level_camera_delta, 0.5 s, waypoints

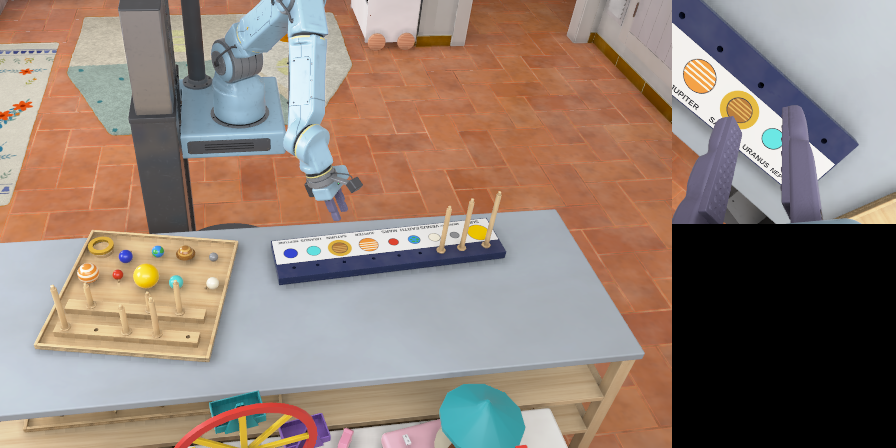R 51 984 1182, 38 91 -18, -42 0 -91, 28. Camera 1199, 3 65 76, 100 -5 0

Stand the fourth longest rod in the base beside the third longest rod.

R308502441499543500500
